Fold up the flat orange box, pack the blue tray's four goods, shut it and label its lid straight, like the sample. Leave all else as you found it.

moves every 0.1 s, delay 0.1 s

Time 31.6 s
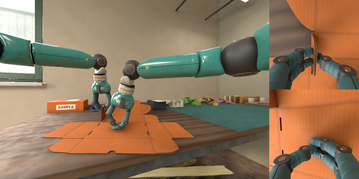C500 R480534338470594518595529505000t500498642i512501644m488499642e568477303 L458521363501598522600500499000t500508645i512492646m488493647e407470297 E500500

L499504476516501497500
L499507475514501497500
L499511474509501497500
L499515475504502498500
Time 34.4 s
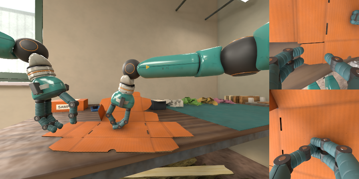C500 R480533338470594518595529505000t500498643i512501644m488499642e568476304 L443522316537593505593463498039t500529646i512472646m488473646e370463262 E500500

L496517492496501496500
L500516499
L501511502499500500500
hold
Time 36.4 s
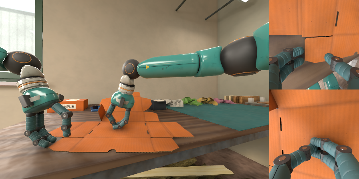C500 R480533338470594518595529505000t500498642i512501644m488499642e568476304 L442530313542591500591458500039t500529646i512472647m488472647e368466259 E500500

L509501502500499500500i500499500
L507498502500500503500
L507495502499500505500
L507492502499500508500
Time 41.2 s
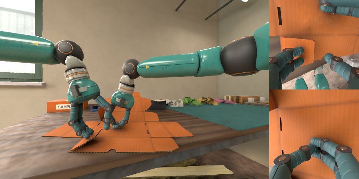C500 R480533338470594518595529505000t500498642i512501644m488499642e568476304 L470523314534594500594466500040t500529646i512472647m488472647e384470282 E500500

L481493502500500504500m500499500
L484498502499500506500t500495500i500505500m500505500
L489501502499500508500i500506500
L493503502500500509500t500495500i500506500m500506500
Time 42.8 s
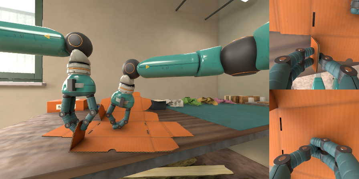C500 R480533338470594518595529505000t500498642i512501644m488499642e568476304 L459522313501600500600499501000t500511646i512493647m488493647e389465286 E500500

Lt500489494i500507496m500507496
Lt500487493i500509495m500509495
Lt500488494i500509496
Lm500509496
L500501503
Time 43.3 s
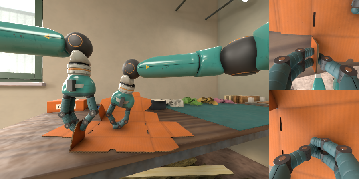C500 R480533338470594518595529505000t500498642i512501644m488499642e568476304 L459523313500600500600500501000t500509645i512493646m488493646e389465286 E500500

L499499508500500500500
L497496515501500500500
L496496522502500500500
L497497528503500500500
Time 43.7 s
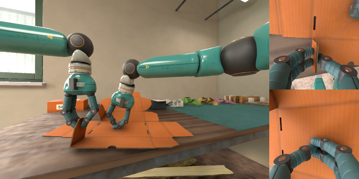C500 R481533338470594518595529505000t500498642i512501644m488499642e568476304 L458521316500600500600500500000t500509645i512494646m488494645e390465287 E500500

L498501531504499500500
L498506531504499500500
L498511528504500500500
L498516526
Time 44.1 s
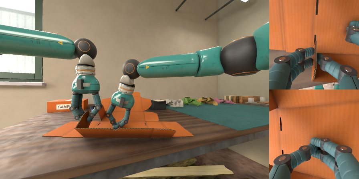C500 R480533338470594518595529505000t500498642i512501644m488499642e568476304 L457521327500600505600500500000t500509645i512494646m488494645e392465288 E500500

L498519521503499500500
L498520515e501506501
L499520509502500500500i500510495m500508497e500505500
L500520505
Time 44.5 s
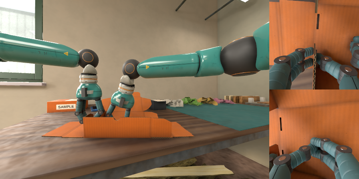C500 R480533338470594518595529505000t500498642i512501644m488499642e568476304 L457527333500600507600500501000t500508644i512493647m488494645e394468290 E500500

L499519502
L499519501
hold
L499515500
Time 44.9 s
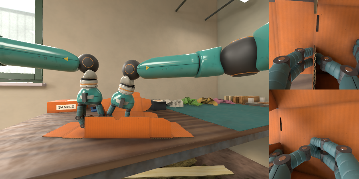C500 R480534338470594518595529505000t500498642i512501644m488499642e568477304 L457531335500600509600500500000t500508644i512493645m488493645e394470290 E500500

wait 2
L499514501
L499515501
L499516500
L499517500
hold
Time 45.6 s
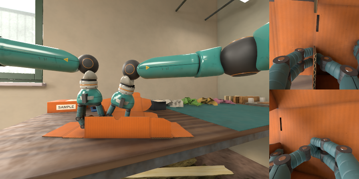C500 R480534338470594518595529505000t500498642i512501644m488499642e568477304 L457531335500600510600500500000t500507644i512493645m488493645e394470290 E500500

hold
hold
R502509499 L499515500
R502501499 L499516500
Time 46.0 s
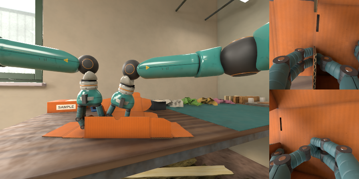C500 R481534338470594518596529505000t500497643i512501644m488499642e568477304 L457532335500600510600500500000t500508643i512493645m488493645e394471290 E500500

R501497499 L499517500
R501493500t500517490
R504490501499503500500t500507495i500497497m500499498
R509487501498507501500t500488501i500514502m500514502
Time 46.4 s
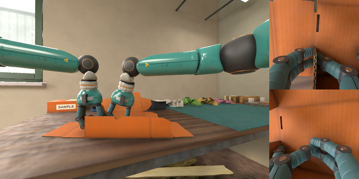C500 R481531337472595517596528504000t500498643i512501644m488500644e568475304 L457532335500600510600500500000t500508644i512493645m488493645e394471290 E500500

R516480500497512502500t500481502i500523502m500524503
R521474498496515502500t500476502i500520502
R524473497496517502500t500482501i500516501m500517501
R524475497496517502500
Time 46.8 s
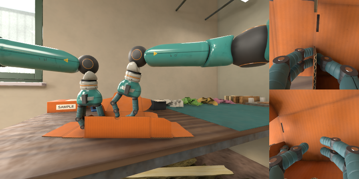C500 R489522336473595518594530484027t500477645i512521646m488522647e574470303 L457532335500600510600500500000t500508644i512493645m488493644e394471290 E500500

R524481495496517502500
R523488492497517503500m500502500
R524494490498518502500
R524497490498518502500
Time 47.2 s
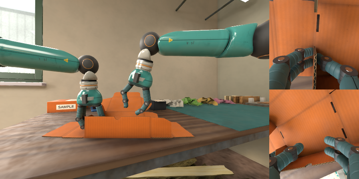C500 R500514333475594521585532459040t500471645i512527646m488528646e584466300 L457532335500600510600500500000t500508644i512493645m488493644e394471290 E500500

R523498489498518502500
R523499489498518502500
R524499489499517502500
R524499489499517502500
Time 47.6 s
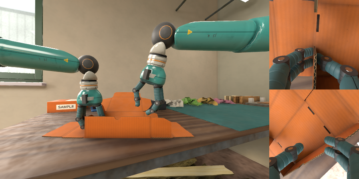C500 R509512328478594525572534440040t500471645i512528646m488528646e594464296 L457532335500600510600500500000t500508644i512493645m488493644e394471290 E500500

R523498489498518502500
R522498489498518502500e519492488
R519499491498514501500
R514500494499510501500
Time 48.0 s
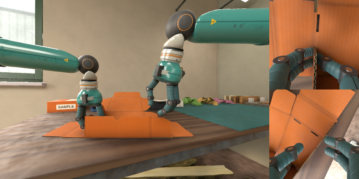C500 R520511322482594530550535421040t500471645i512528646m488528646e603462291 L457532335500600510600500500000t500508644i512493645m488493644e394470290 E500500

R507500498499506501500
hold
hold
hold
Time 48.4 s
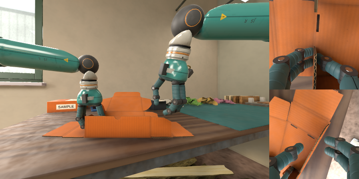C500 R523510320484594530544535417040t500471645i512528646m488528646e606461289 L457532335500600510600500500000t500508644i512493645m488494644e394470290 E500500

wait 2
R499502503
hold
R500502502
hold
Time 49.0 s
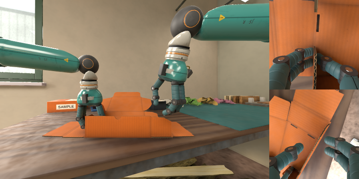C500 R523511321484594530544534417040t500471645i512528646m488528646e605461289 L457532335500600510600500500000t500508644i512493645m488494644e394470290 E500500

hold
R501512501
R503523500500501500500
R503524501
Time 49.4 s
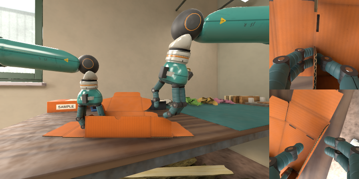C500 R523514321484594530544534417040t500471645i512528646m488528646e606462289 L457532335500600510600500500000t500508644i512493645m488494644e394471290 E500500

R501519502
R499515506
R498513513500499500500
R497509523500492500500 L498517499
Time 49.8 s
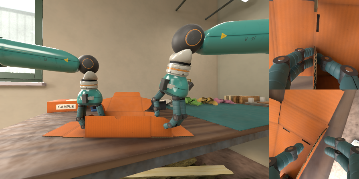C500 R524521322484594530544535417040t500471645i512528646m488528646e606466289 L457532335500600510600500500000t500508644i512493645m488494644e394471290 E500500

R494504530500485500500
R489501529500482500500
R484501525500482500500
R479501520500482500500e482501511
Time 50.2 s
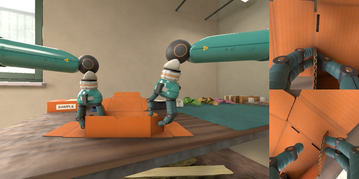C500 R521523331479594527558534426040t500471645i512529647m488528646e604469291 L457532335500600510600500500000t500508644i512493645m488494644e394471290 E500500

R476501515500481500500
R473502509500481500500t500500501m500498500
R470503503500481500500m500496500
R468503497501482500500m500491500
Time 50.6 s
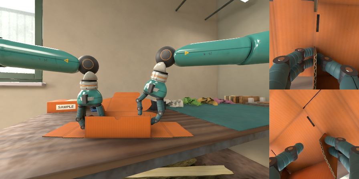C500 R511523338472594519578533447045t500471645i512528647m488538647e595470295 L457532335500600510600500500000t500508644i512493645m488494644e394471290 E500500

R466505490500482501500m500485500
R466506484499481503500m500479500
R478505486500482501500m500482498
R488502488500483501500m500489498
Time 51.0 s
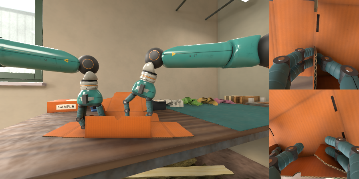C500 R499524333468594510590534472040t500471646i512528647m488527647e587472299 L457532335501600510600499500000t500508643i512494645m488494644e394471290 E500500

R492501490500483501500
R494501491500484500500m500497499
R497501494500486500500m500500499
R499501497499492500500m500502500
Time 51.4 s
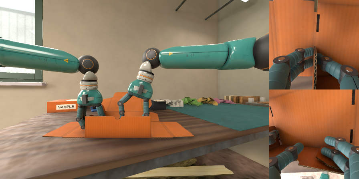C500 R496524328466594502594534495036t500471646i512528647m488521646e585473300 L457532335500600510600500500000t500508643i512494645m488494644e394471290 E500500

R501501500m500503501
R506501507499503500500m500505501
R513501514500507500500m500506501
R519500518500508500500m500506501
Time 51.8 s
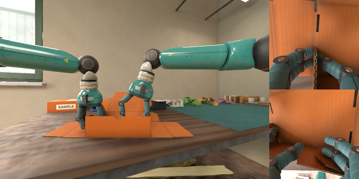C500 R497524329465594501594535497038t500471646i512528647m488523646e585474300 L457532335501600510600499500000t500508643i512494645m488494644e394471290 E500500

R522500516499507500500m500505501
R524499511499506499500
R523497506500505499500m500501500
R519492503500503500500
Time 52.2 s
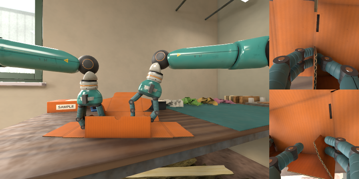C500 R507523335466594504593534488040t500471646i512528647m488529647e591473297 L457532335500600510600500500000t500508643i512494645m488494644e394471290 E500500

R514490502
R509493508
R507497517500500500500e500494500
R508498529501500500500
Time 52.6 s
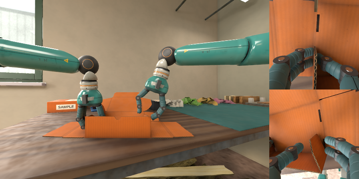C500 R513520337466594505593534486040t500471646i512528647m488528647e596471295 L457532335500600510600500500000t500508643i512494645m488494644e394471290 E500500

R512498536503499500500
R515499532507497502500
R518499526512495504500
R520501522515494505500
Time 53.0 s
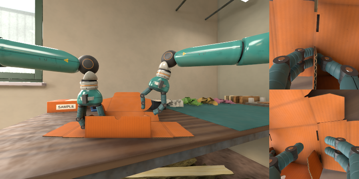C500 R518518350464592511592537492040t500471646i512528647m488528647e595470296 L457532335501600510600499500000t500508643i512494645m488494644e394471290 E500500

R520501522516494505500
R519501521516494505500
R519501520515494505500
R516501517513495504500
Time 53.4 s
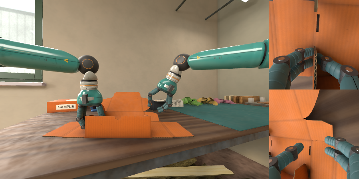C500 R527518359455585528589544510040t500471646i512528647m488528647e604473290 L457532335500600510600499500000t500508643i512494645m488494644e394471290 E500500

R511501513509496503500
R506501508505498502500
hold
hold
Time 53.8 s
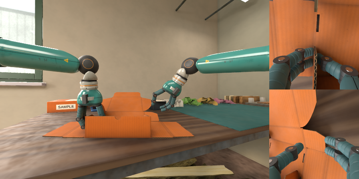C500 R531518363450579536587546520040t500471646i512528647m488528647e609476287 L457532335500600510600500500000t500508643i512494645m488494644e394471290 E500500

hold
R499506504
R498512508
R498519513
R498523515
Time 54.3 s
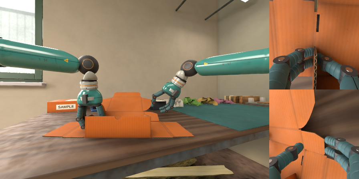C500 R531521365450579536587546520040t500471646i512528647m488528647e608477287 L457532335500600510600500500000t500508643i512494645m488494644e394471290 E500500

R499521513
R497514510499500500500
R487505506496500501500
R477498501493499501500
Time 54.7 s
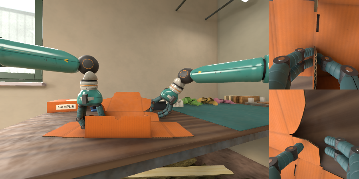C500 R529528370450579535586546519040t500471646i512528647m488528647e604481290 L457532335500600510600500500000t500508643i512494645m488494644e394471290 E500500

R478488492495500500500
R484480483498501498500
R484479480500501497500m500499500
R478484481500501496500
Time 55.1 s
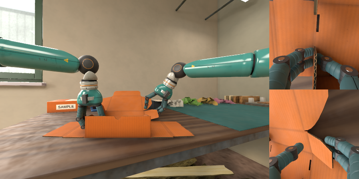C500 R521521365451582530587546516041t500471646i512528647m488530647e600479292 L457532335500600510600500500000t500508643i512493645m488494644e394471290 E500500

R472490486499502496500m500497499
R468495493499502496500
R467501500500501496500
R468506505500501495500m500497500
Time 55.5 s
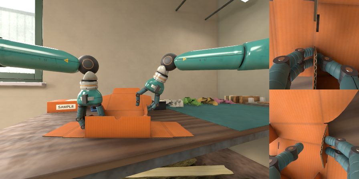C500 R509517359456584531590541514041t500471646i512528647m488529646e595474295 L457532335500600510600500500000t500508643i512494645m488494644e394471290 E500500

R472512509499502495500m500499500
R476517511500502496500
R482520512500501496500i500498500m500501501
R488520512500501496500
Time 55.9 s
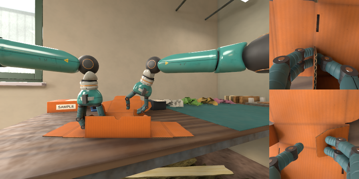C500 R499521362462587532593536512040t500471646i512529647m488527646e582475301 L457532335500600510600500500000t500508643i512494645m488494644e394471290 E500500

R493515509i500498500m500501500
R497509505
R500503502i500501500
R501499499i500501500
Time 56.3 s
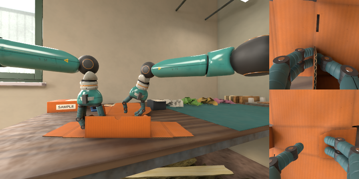C500 R496527365466588532594532511040t500471646i512527647m488528646e576476302 L457532335500600510600500500000t500508643i512494645m488494644e394471290 E500500

R507489495
R512480491e518485496
R517481490500501499500
R519488491499501498500
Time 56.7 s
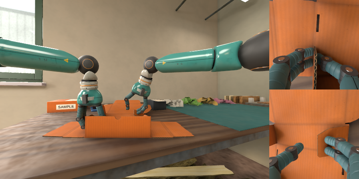C500 R499521362466588533594532511040t500471646i512528647m488528646e580473301 L457532335500600510600500500000t500508643i512494645m488494644e394471290 E500500

R518494495499501496500
R515498498500502494500t500505500i500496500m500496500
R510500500500503493500t500506500i500495500
R506501503499503492500t500506500i500495500m500495500
